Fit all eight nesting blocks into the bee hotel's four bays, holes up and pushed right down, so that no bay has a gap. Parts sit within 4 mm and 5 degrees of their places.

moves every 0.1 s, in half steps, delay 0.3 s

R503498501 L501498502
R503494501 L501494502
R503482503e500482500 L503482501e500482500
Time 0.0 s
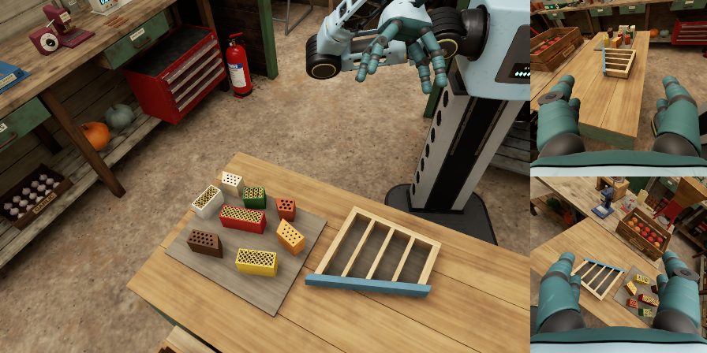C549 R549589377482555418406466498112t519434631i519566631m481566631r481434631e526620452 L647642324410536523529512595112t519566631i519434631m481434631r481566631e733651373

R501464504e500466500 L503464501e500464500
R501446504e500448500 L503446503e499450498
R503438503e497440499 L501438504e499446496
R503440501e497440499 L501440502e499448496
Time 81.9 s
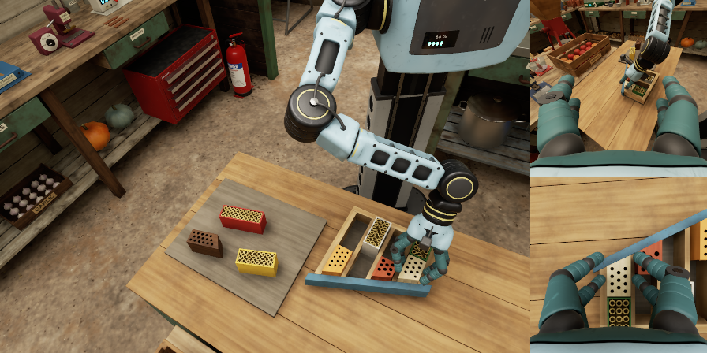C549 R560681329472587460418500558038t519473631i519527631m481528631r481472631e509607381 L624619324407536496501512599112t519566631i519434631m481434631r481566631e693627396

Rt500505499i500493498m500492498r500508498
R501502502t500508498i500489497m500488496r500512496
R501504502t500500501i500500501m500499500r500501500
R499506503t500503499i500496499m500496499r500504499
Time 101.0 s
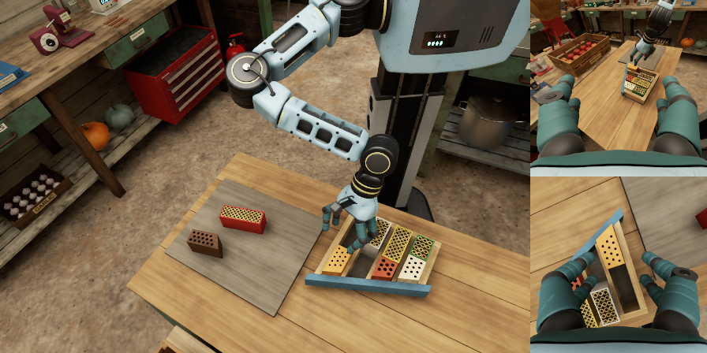C549 R522672349470593478442501582061t519461631i519538631m481540631r481461631e481598403 L624619324407536497501512599112t519566631i519434631m481434631r481566631e693627396

R374500518506540487500
R374500518503538486500
R373500521503538486500
R373500521503538486500
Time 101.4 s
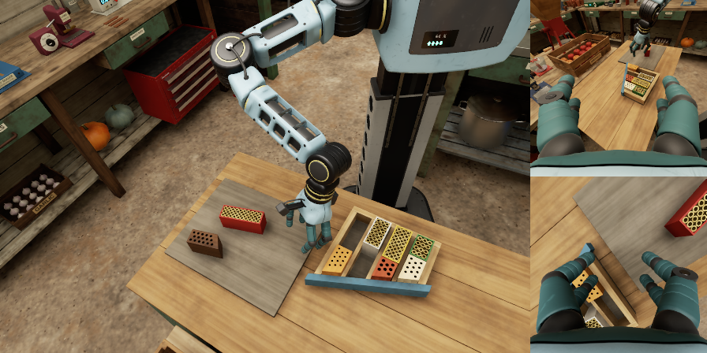C549 R502673352474596489461500592061t519461631i519538631m481540631r481461631e473594416 L624619325407536496501512599112t519566631i519434631m481434631r481566631e693627396

R373500521503538486500
R373500521501540485500
R374500523499540485500
R374500523497540486500
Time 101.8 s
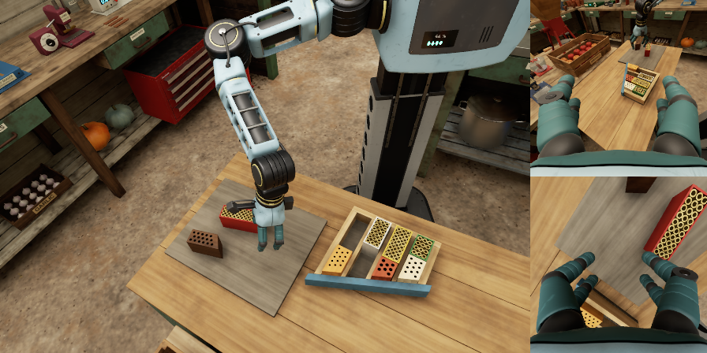C549 R479673355481598497484500599061t519461631i519538631m481540631r481461631e470591426 L624619325407536496501512599112t519566631i519434631m481434631r481566631e693627396

R377502521497540486500
R386512520497538486500
R400522519498534488500e508512465
R430528514497522493500
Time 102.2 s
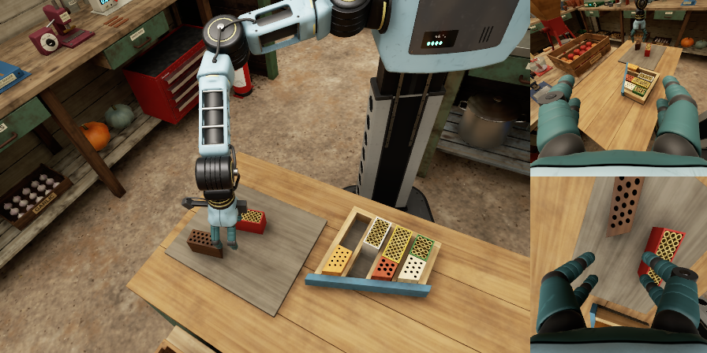C549 R456673358491600501509500600061t519461631i519538631m481540631r481461631e469590429 L624619324407536496501512599112t519566631i519434631m481434631r481566631e693627396

R460528507
R484522504
hold
hold
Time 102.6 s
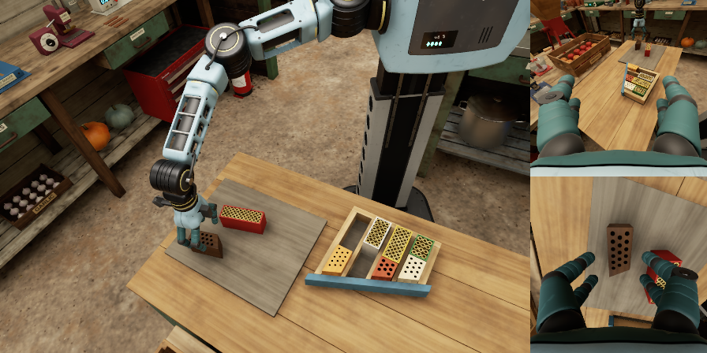C549 R438677361500600500529499596061t519461631i519538631m481540631r481461631e470592424 L624619324407536496501512599112t519566631i519434631m481434631r481566631e693627396

hold
hold
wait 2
R505498502
hold
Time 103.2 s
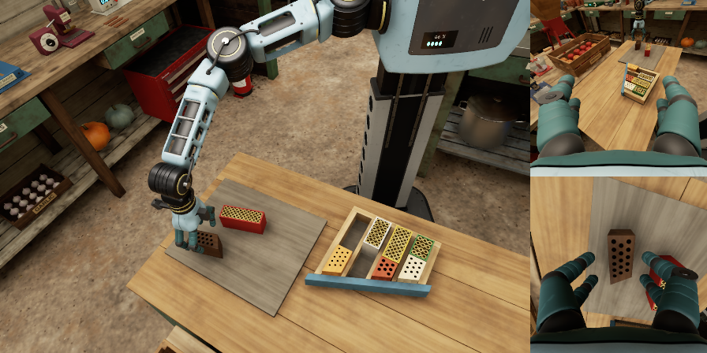C549 R436680361500600500530500595061t519461631i519538631m481540631r481461631e471594422 L624619324407536496501512599112t519566631i519434631m481434631r481566631e693627396

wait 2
R504512505500502500500
R507526506
R507532506500502500500
R504528505
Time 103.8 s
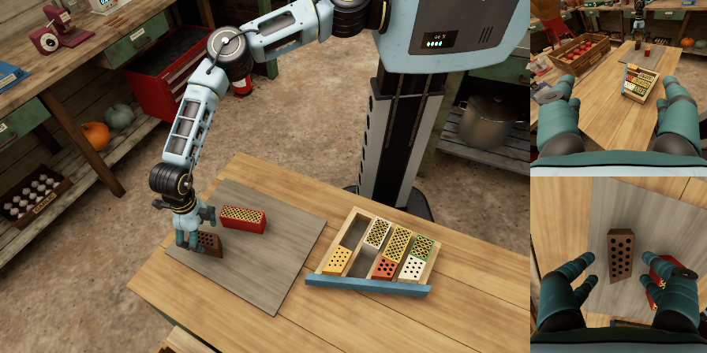C549 R436680361500600500530500595061t519461631i519538631m481540631r481461631e471594422 L624619325407536496501512599112t519566631i519434631m481434631r481566631e693627396

R501518504
hold
hold
hold
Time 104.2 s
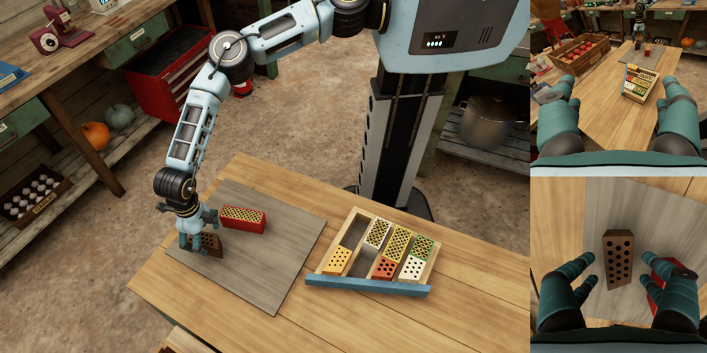C549 R437685362500600500531500595061t519461631i519538631m481540631r481461631e472595421 L624619324407536496501512599112t519566631i519434631m481434631r481566631e693627396

R501500502t500506500i500494500m500494500r500506500
R500500500t500512500i500488500m500488500r500512500
R500500500t500512500i500488500r500512500
R500500500t500512500i500488500m500488500r500512500
Rt500510500i500489500m500488500r500512500
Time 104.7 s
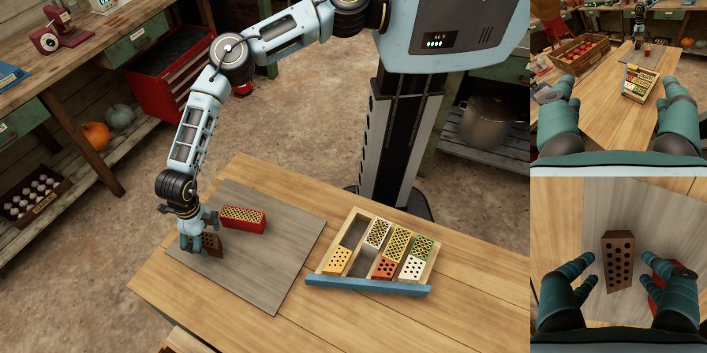C549 R437686362500600500531500595061t519461631i519538631m481540631r481461631e472596421 L624619325407536496501512599112t519566631i519434631m481434631r481566631e693627396

Rt500502499i500495499m500495499r500504499
Rt500505498i500489497m500490497r500509497
Rt500510496i500483494m500484494r500515494
Ri500484495m500485495r500515495
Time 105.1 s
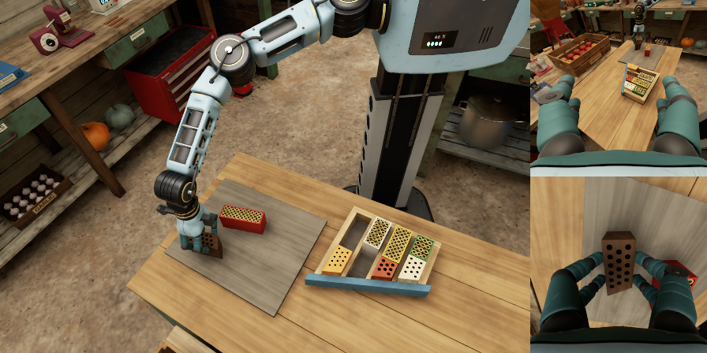C549 R436687362500600500531500595036t519475632i519527632m481527632r481474632e472596420 L624619325407536496501512599112t519566631i519434631m481434631r481566631e693627396

hold
Rm500486496
hold
hold
R503480501
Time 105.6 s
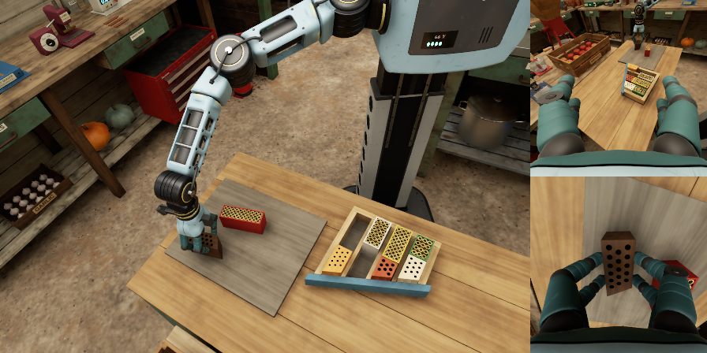C549 R436687362500600500531500595035t519475630i519526631m481526631r481475631e472597420 L624619325407536496501512599112t519566631i519434631m481434631r481566631e693627396

R503460501
R505430502
R511408502500504500500
R535406497500518500500
R565418490500534500500
R596446482500552500500
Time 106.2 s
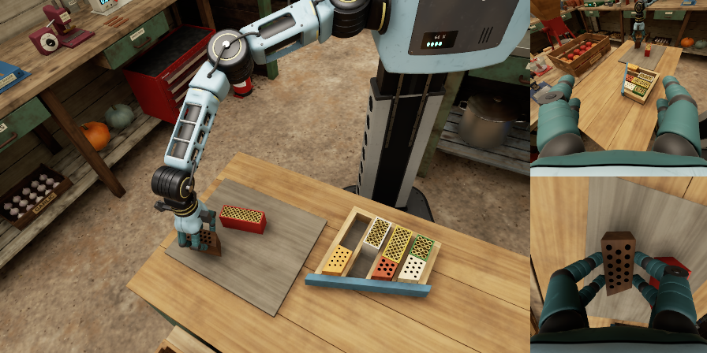C549 R436683362500600500531500595035t519475630i519526631m481526631r481475631e471594423 L624619324407536497501512599112t519566631i519434631m481434631r481566631e693627396

R617472476500566500500
R630490476501572497500
R634498474499572498500
R634500474499572498500
